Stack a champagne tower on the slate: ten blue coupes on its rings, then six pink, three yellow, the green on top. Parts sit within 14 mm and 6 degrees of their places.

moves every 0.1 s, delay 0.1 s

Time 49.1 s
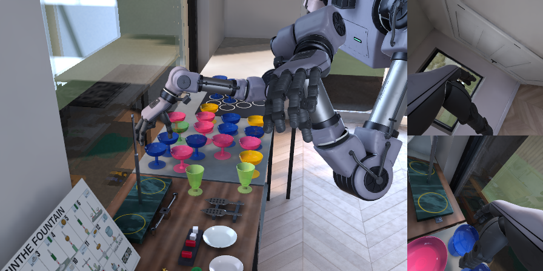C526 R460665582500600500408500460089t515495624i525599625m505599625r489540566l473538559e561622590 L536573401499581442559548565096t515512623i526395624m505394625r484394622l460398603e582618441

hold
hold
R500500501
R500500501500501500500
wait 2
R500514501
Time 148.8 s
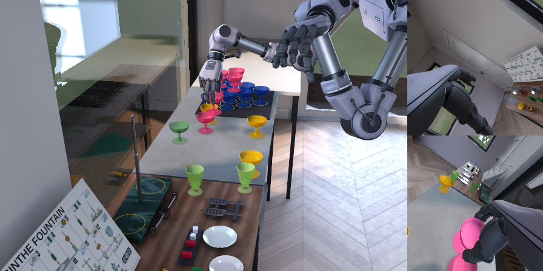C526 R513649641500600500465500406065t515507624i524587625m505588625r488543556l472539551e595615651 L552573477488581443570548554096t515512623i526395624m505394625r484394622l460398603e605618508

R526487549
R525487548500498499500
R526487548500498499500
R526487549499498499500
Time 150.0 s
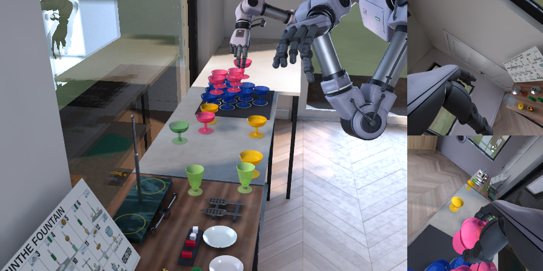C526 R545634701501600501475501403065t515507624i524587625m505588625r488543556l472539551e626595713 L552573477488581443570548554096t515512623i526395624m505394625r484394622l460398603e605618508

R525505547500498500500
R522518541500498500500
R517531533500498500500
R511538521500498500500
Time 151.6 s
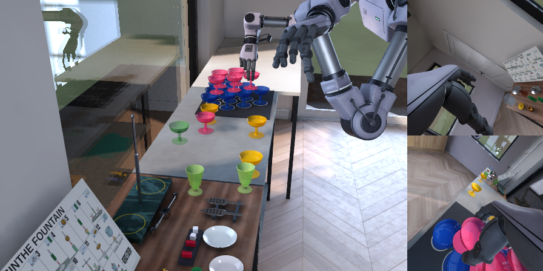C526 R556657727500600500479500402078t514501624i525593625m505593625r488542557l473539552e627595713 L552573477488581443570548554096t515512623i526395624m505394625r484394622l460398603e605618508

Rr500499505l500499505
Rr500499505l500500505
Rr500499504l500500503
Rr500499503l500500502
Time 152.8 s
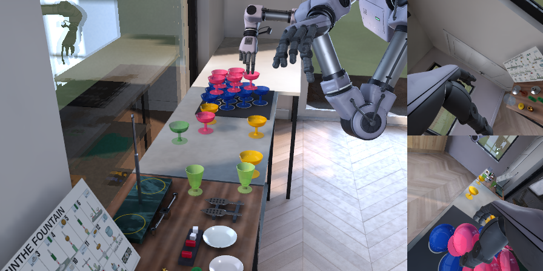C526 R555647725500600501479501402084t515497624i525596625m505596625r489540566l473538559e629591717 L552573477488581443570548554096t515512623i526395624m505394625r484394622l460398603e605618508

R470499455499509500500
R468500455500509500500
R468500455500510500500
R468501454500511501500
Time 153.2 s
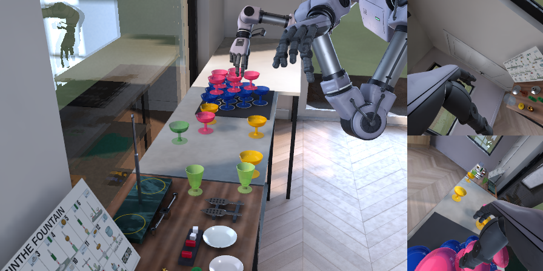C526 R543646708501600500466500406089t515495624i525599625m505599625r489540566l473538559e625598711 L552573477489581443570548554096t515512623i526395624m505394625r484394622l460398603e605618508

R468503454500510501500
R469506455500509500500
R469510456500510500500
R470514457500510501500
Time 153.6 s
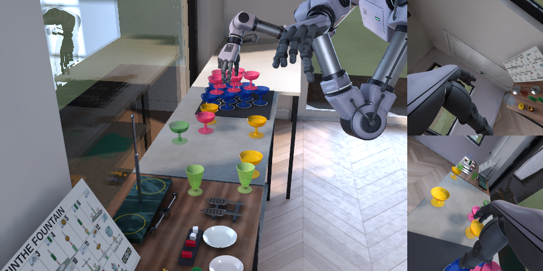C526 R529648689501600500453500412089t515495624i525599625m505599625r489540566l473538559e617609696 L552573477489581443570548554096t515512623i526395624m505394625r484394622l460398603e605618508

R471518458500510501500
R471520457500510500500
R471521457500510500500
R471521458501510500500
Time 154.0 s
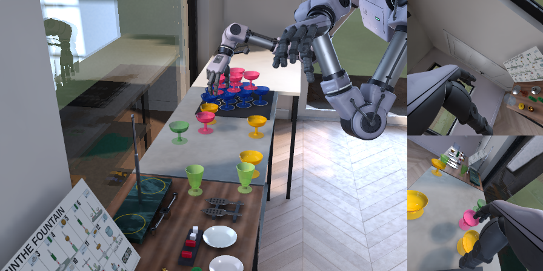C526 R517656671501600499440500420089t515495624i525599625m505599625r489540566l473538559e607616677 L552573477489581443570548554096t515512623i526395624m505394625r484394622l460398603e605618508

R472520461501509501500
R475518464500509501500
R481515472500508501500
R486511480501506501500
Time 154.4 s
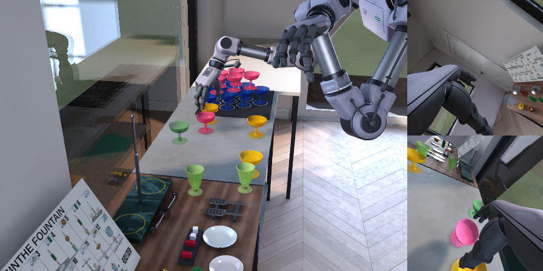C526 R506663655500600499430500428089t515495624i525599625m505599625r489540566l473538559e599617659 L552573477488581443570548554096t515512623i526395624m505394625r484394622l460398603e605618508

R493506491501503500500
R498502497500501500500
hold
hold
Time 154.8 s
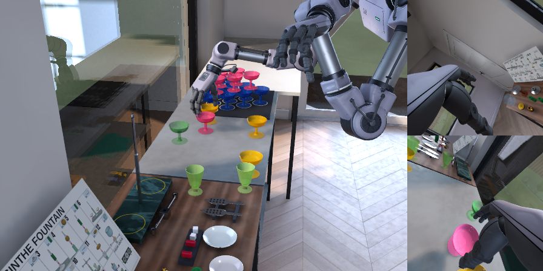C526 R503666652500600500427500431089t515495624i525599625m505599625r489540566l473538559e597616654 L552573477488581443570548554096t515512623i526395624m505394625r484394622l460398603e605618508

R500513500
R500526500t500504500i500498500m500498500
R501527500t500507500i499495500m500495500
R500518500
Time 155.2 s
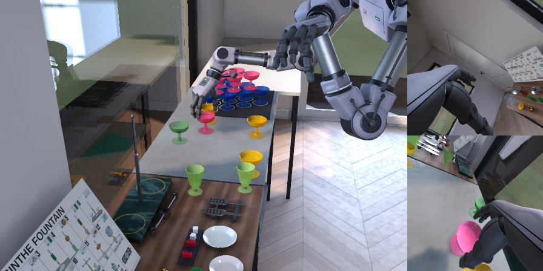C526 R503674652500600500427500431083t515499624i525596625m505597625r489540566l473538559e597616654 L552573477488581443570548554096t515512623i526395624m505394625r484394622l460398603e605618508

R499509500t500507500i500495500m500495500
Rt500507500i500495500m500495500
R500500500t500507500i500495500m500495500
Rt500506500i500495500m500495500
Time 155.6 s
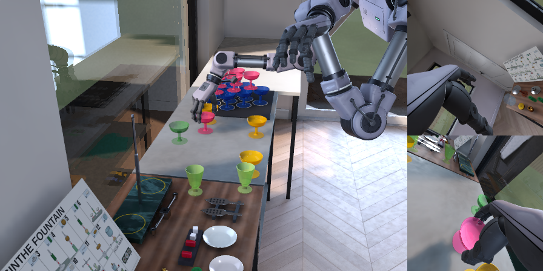C526 R503676652500600500427500431070t515506624i524591625m505591625r489540566l473538559e596615653 L552573477488581443570548554096t515512623i526395624m505394625r484394622l460398603e605618508

Rt500501500i500500501m500495500
Rt500504500i500498500m500499500
Rt500510500i500495500m500497500r500500498l500500498
Rt501516500i499492500m500495500r500500497
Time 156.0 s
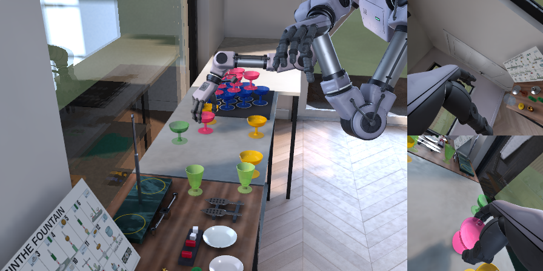C526 R503676652500600500427500431068t515507624i524589626m505589625r489540566l473538559e596615653 L552573477488581443570548554096t515512623i526395624m505394625r484394622l460398603e605618508

Rt501516499m500493499l500500497
R500498500t501516499i499491500m500492499r500500497
R500489500t501515499r500500497l500500498
R500479500l500500498
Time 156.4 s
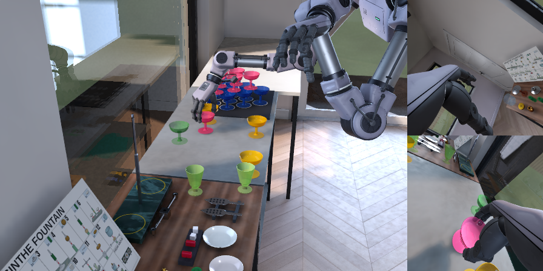C526 R503675652500600500427500431064t515510624i524589625m505589625r489540562l473538556e596615653 L552573477488581443570548554096t515512623i526395624m505394625r484394622l460398603e605618508

R500469501m500492499r500500497l500500498
R500463500
R500460500r500501497l500501498
R500462500
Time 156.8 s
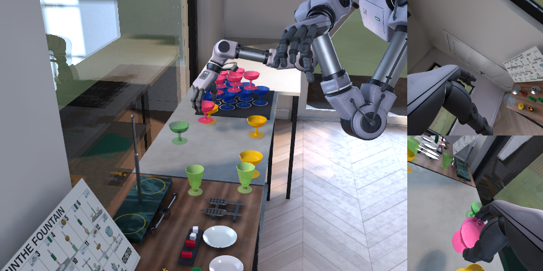C526 R503662652500600500427500431064t515510624i524588625m505589625r489540559l473538554e597616654 L552573477488581443570548554096t515512623i526395624m505394625r484394622l460398603e605618508

R500477501
R499491500r500501499l500501498
hold
hold
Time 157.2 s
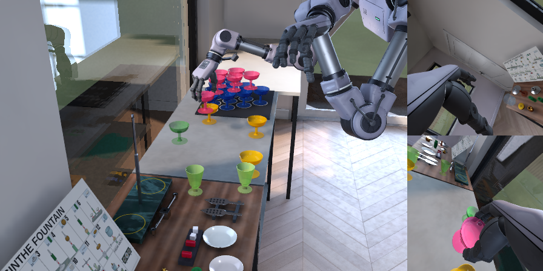C526 R503653652500600500427500431064t515509624i524588625m505589625r488542557l473539552e597616654 L552573477488581443570548554096t515512623i526395624m505394625r484394622l460398603e605618508

Rr500501499l500501499
hold
R501496506500502500500
R503488517500505500500
R506482531500507500500
R508477543500508500500
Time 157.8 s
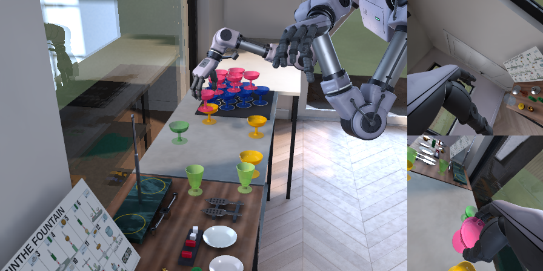C526 R504652655500600500425500434064t515509624i524588625m505589625r488543556l472540551e597616656 L552573477488581443570548554096t515512623i526395624m505394625r484394622l460398603e605618508

R510476549500509500500
R510475552500509500500
R510476553500509500500
R510476552500509500500
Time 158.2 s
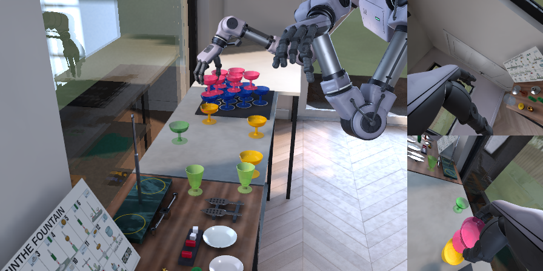C526 R508642674500600500418500443064t515509624i524588625m505589625r488543556l472540551e602614672 L552573477488581443570548554096t515512623i526395624m505394625r484394622l460398603e605618508

R511479554500510500500
R511486554500510500500
R510493555500509500500
R511497557500509500500
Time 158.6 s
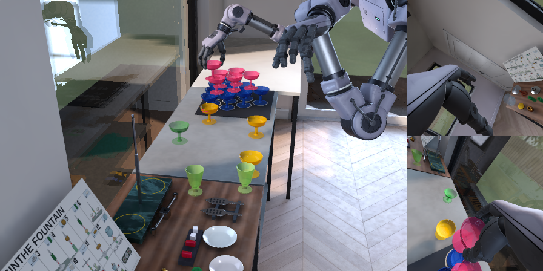C526 R512633696500600500411500455064t515509624i524588625m505589625r488543556l472540551e608608690 L552573477488581443570548554096t515512623i526395624m505394625r484394622l460398603e605618508

R511499557500509500500
R511500558500510500500
R511500558500510500500
R511500556500509500500
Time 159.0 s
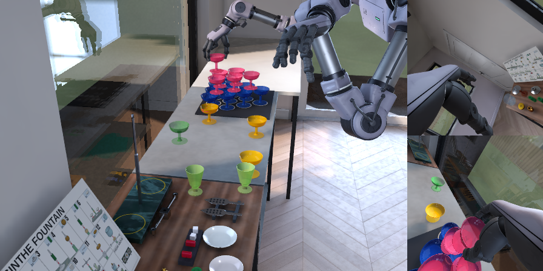C526 R517633720500600500405500468064t515509624i524588625m505589625r488543556l472540551e614600704 L552573477488581443570548554096t515512623i526395624m505394625r484394622l460398603e605618508

R511500557500509500500
R511500558501509500500
R510508551501509500500
R508522543501510500500
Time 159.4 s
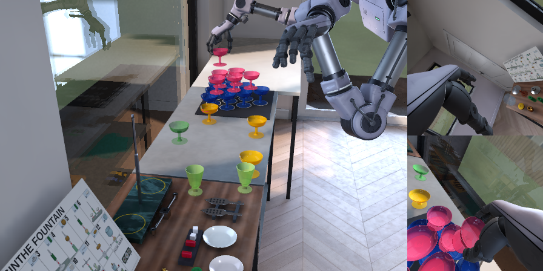C526 R522633746500600499402500482064t515509624i524588625m505589625r488543556l472540551e614590713 L552573477488581443570548554096t515512623i526395624m505394625r484394622l460398603e605618508

R505534528501509500500
R503542513501507500500
R502540502501504500500
R502535496
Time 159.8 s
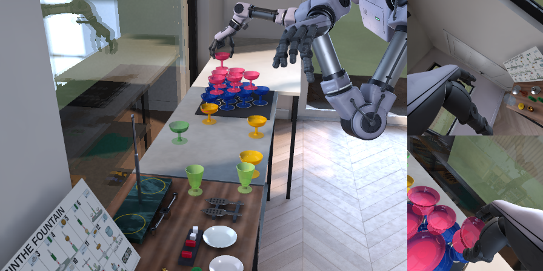C526 R524644756500600499400500492064t515509624i524588625m505589625r488543556l472540551e611591710 L552573477488581443570548554096t515512623i526395624m505394625r484394622l460398603e605618508

R501525494t501507500i500496500m500496500
R501518494500501500500t500501500i500499500m500499500
R501511496t500499500i500501500m500501500
R501505498500500500500
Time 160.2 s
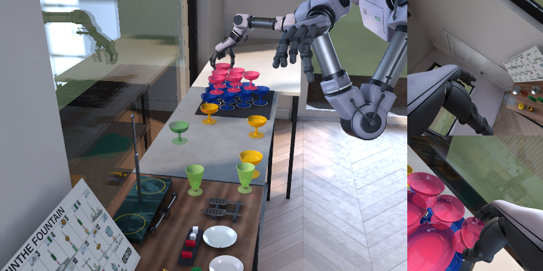C526 R525656755500600500400500494066t515508624i524589625m505589625r488543556l472540551e610594707 L552573477488581443570548554096t515512623i526395624m505394625r484394622l460398603e605618508

Rt500499500i500501500m500501500
R500500500i500501500m500502500
Rt500495500i500505500m500505500
Rt500491500i501507500m500508500r500498505l500499504
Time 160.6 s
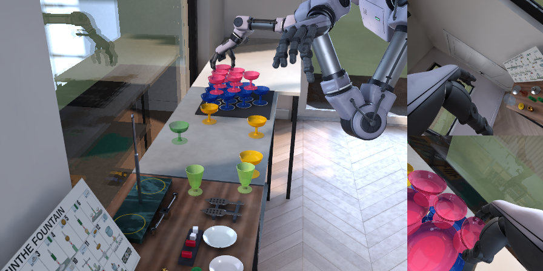C526 R525657754500600500400500494070t515507624i525591625m505591625r488543556l472540551e610595707 L552573477488581443570548554096t515512623i526395624m505394625r484394622l460398603e605618508

Rm500505500r500499505l501498506
Ri500502500m500502500r500500506l501498506
Ri500499500m500499500r500499505l500499504
Rr500499504l500500503
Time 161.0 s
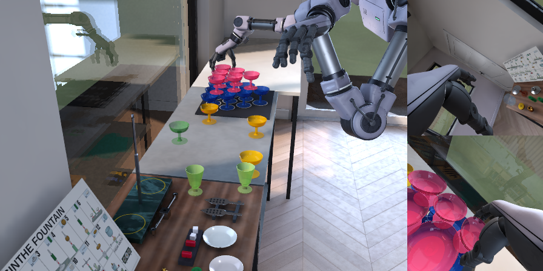C526 R525657754500600500400500494084t515498624i525597625m505597625r488542562l473538557e610595707 L552573477488581443570548554096t515512623i526395624m505394625r484394622l460398603e605618508

Rm500499500r500499503l500500502
hold
hold
R500493500
R500484499
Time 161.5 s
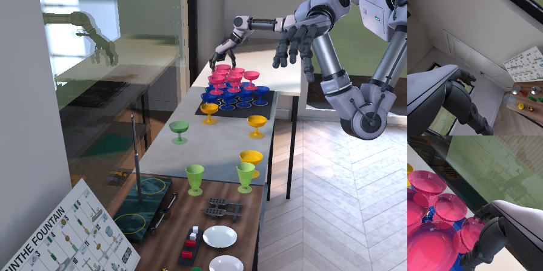C526 R525657754500600500400500494083t515498624i525596625m505596625r489540565l473538559e610595707 L552573477488581443570548554096t515512623i526395624m505394625r484394622l460398603e605618508

R499476498
R498474492t500499500i500501500
R494481475t500497500i500503500m500502500
R491492457
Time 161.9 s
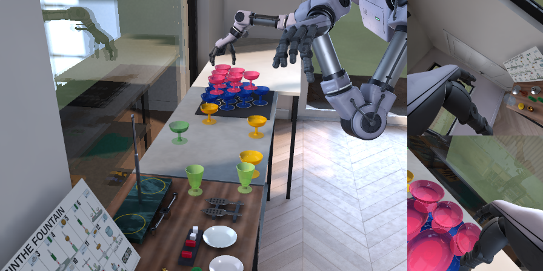C526 R524647752500600500400500494084t514497624i525596625m505596625r489540565l473538559e616595709 L552573477488581443570548554096t515512623i526395624m505394625r484394622l460398603e605618508

R489500444
R488500443
R488500443
R487500442
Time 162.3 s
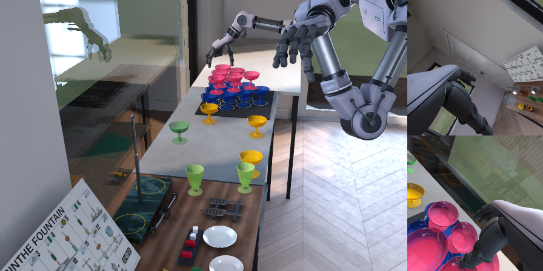C526 R520646733500600500400500494089t514495624i525599625m505598625r489540565l473538559e619602705 L552573477489581443570548554096t515512623i526395624m505394625r484394622l460398603e605618508

R487501443
R487501443
R487502443
R488504444
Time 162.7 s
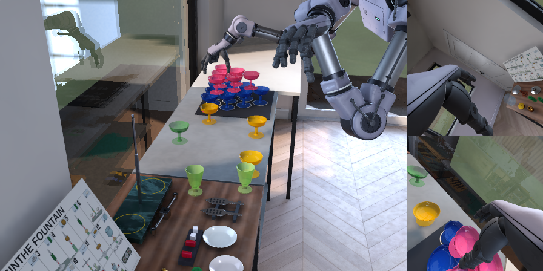C526 R515647709500600500400500494089t514495624i525599625m505598625r489540565l473538559e616612691 L552573477489581443570548554096t515512623i526395624m505394625r484394622l460398603e605618508

R488512445
R489522448
R490532457
R492537466
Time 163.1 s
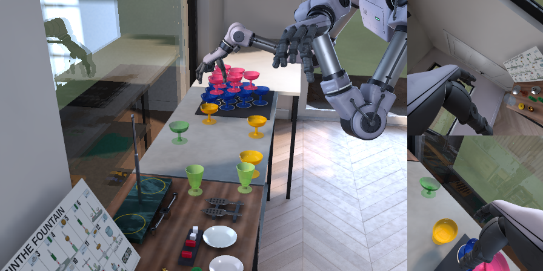C526 R510651686500600500400500494089t514495624i525599625m505598625r489540565l473538559e611619671 L552573477489581443570548554096t515512623i526395624m505394625r484394622l460398603e605618508

R495533476
R497525484
R498513493
hold
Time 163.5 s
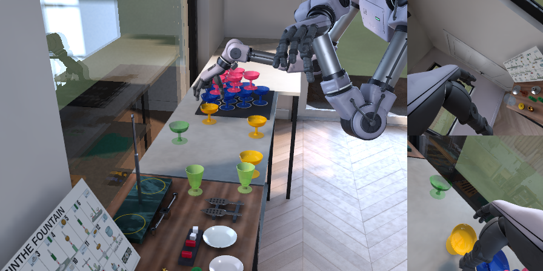C526 R507665675500600500400500494089t514495624i525599625m505598625r489540565l473538559e609622659 L552573477488581443570548554096t515512623i526395624m505394625r484394622l460398603e605618508

hold
hold
R501513500
R501526500t501503500i500497500m500498500
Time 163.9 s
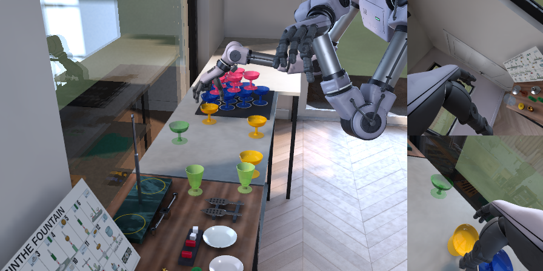C526 R507666674500600500400500494089t514495624i525599625m505598625r489540565l473538559e609622659 L552573477488581443570548554096t515512623i526395624m505394625r484394622l460398603e605618508

R501528500t501506500i499494500m500495500
R500518500t500506500i499494500
R499509500t500506500i499494500m500495500
Rt500506500i499494500m500495500
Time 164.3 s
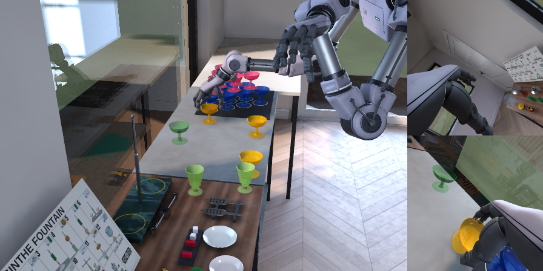C526 R507676674500600500400500494078t515501624i525593625m505594625r489540565l473538559e609622658 L552573477488581443570548554096t515512623i526395624m505394625r484394622l460398603e605618508

Rt500506500i499494500m500495500
Rt500506500i499494500m500495500
Rt500501500i500499500m500495500
Rm500495500
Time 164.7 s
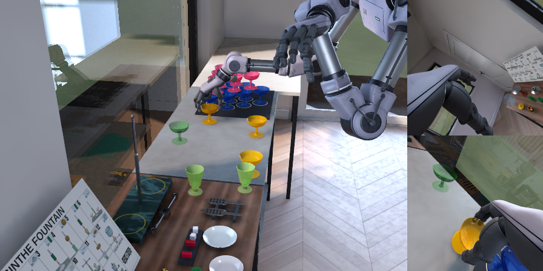C526 R507676674500600500400500494068t515505624i524587625m505588625r489540565l473538559e609622658 L552573477488581443570548554096t515512623i526395624m505394625r484394622l460398603e605618508

Rt500507501i500497501m500498500
Rt500514500i500494500m500497499r500500498l500500498
Rt501518499i499492500m500495499r500500497
R500498500t501516499i499491500m500493499l500500497
R500489500m500492499r500500497
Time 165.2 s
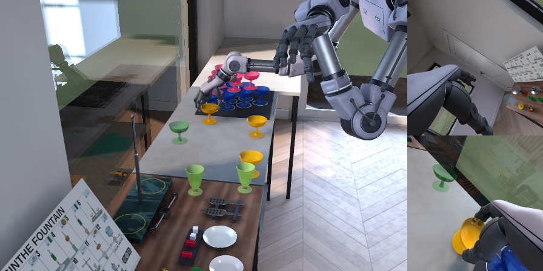C526 R507676674500600500400500494065t515508624i524587625m505588625r489541564l473538558e609622658 L552573477488581443570548554096t515512623i526395624m505394625r484394622l460398603e605618508

R500478500i499490500r500500497l500500498
R500468501l500500498
R500462501r500501497l500500498
R500461500
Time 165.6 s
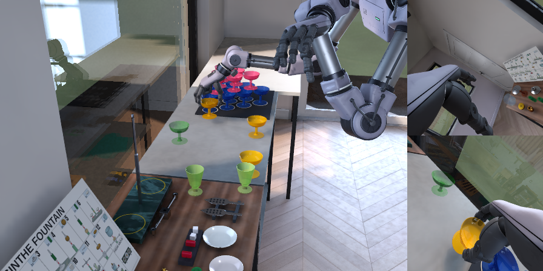C526 R507668674500600500400500494064t515508624i524587625m505588625r489541560l473538555e609622659 L552573477488581443570548554096t515512623i526395624m505394625r484394622l460398603e605618508

R500461500i499491500r500501497l500501498
R500476500
hold
Rr500501499l500501499
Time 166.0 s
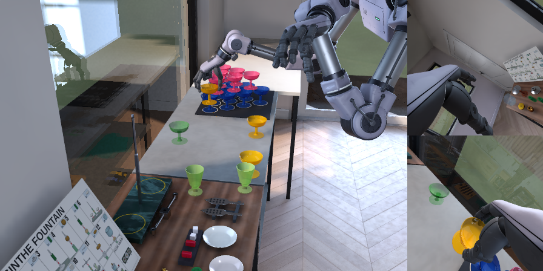C526 R507654674500600500400500494064t515508624i524587625m505588625r488542557l473539553e608621660 L552573477488581443570548554096t515512623i526395624m505394625r484394622l460398603e605618508

hold
hold
R500500500
R501494505
R504483513500499500500
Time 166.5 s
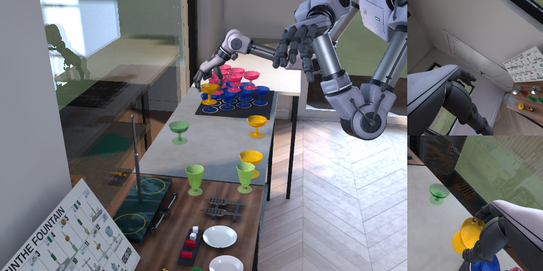C526 R507654674500600500400500494064t515508624i524587625m505588625r488543556l472539552e608621660 L552573477488581443570548554096t515512623i526395624m505394625r484394622l460398603e605618508

R506472523
R509464532500498500500
R511463538500498500500
R514466544500498500500
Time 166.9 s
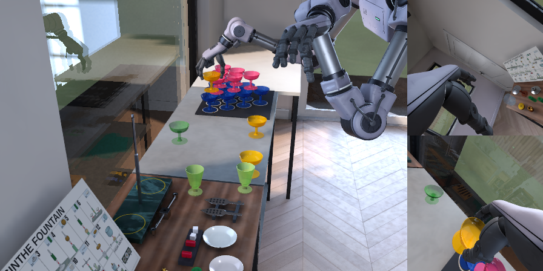C526 R510641685500600500400500492064t515508624i524587625m505588625r488543556l472539552e609619670 L552573477488581443570548554096t515512623i526395624m505394625r484394622l460398603e605618508

R516475549500498500500
R516486553500498500500
R516495554
R517498556500498500500
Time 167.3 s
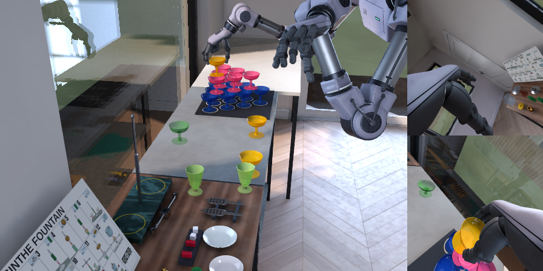C526 R517633705500600500401500489064t515508624i524587625m505588625r488543556l472539552e615611692 L552573477488581443570548554096t515512623i526395624m505394625r484394622l460398603e605618508

R517500555500498500500
R517500555500498500500
R516501552
R515502548500499500500
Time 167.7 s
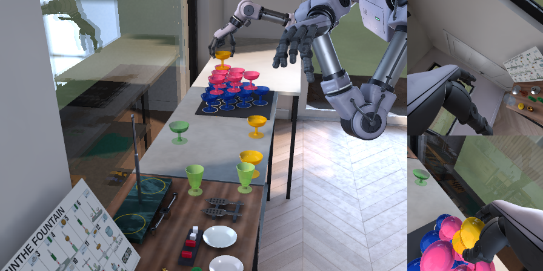C526 R524633728500600500401500487064t515508624i524587625m505588625r488543556l472539552e624598710 L552573477488581443570548554096t515512623i526395624m505394625r484394622l460398603e605618508

R511506536
R508511525
R504514514t501507500i500495500m500496500
R502514506t499500500i500499500m500499500
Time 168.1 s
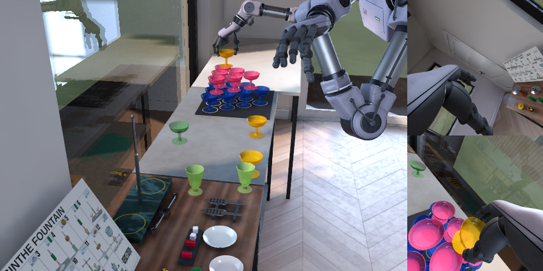C526 R528636742500600500401500486064t515508624i524587625m505588625r488543556l472539552e627591716 L552573477488581443570548554096t515512623i526395624m505394625r484394622l460398603e605618508

R500510501t500499500i500501500m500501500
hold
Rt501500500i500501500m500501500
Ri500501500m500501500
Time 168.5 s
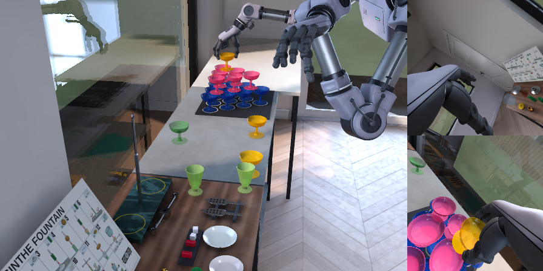C526 R528639743500600500401500486068t515506624i524589625m505589625r488543556l472539552e626592715 L552573477488581443570548554096t515512623i526395624m505394625r484394622l460398603e605618508

Rt500495500i500505500m500505500
Rt500490500i501509500m500508500r500498505l500499504
Rt500491500i501507500r500499505
Rt500496500i500502500m500503500r500499505l500499505
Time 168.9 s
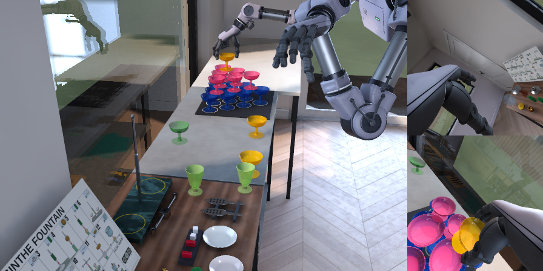C526 R528639743500600500401500486082t515499624i525596625m505595625r488541559l473539554e626592715 L552573477488581443570548554096t515512623i526395624m505394625r484394622l460398603e605618508

Rr500499505l500499504
Rm500499500r500499505
Rl500499502
Rl500500501
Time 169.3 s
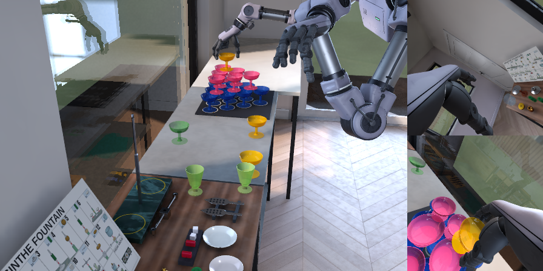C526 R528639743500600500401500486084t515497624i525596625m505597625r489540565l473538558e626592715 L552573477488581443570548554096t515512623i526395624m505394625r484394622l460398603e605618508

Rl500500501
hold
R500498500
R500491500
R500483499
R500475497
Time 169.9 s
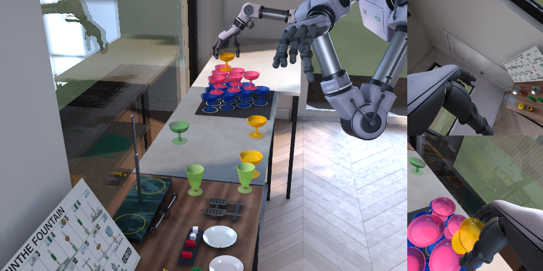C526 R528638743500600500401500486084t515497624i525596625m505596625r489540566l473538560e626592716 L552573477488581443570548554096t515512623i526395624m505394625r484394622l460398603e605618508

R503475490500498500500t500499500i500502500m500502500
R507483472500493500500t500498500
R512495454500489500500i500502500m500502500
R514503445499488500500
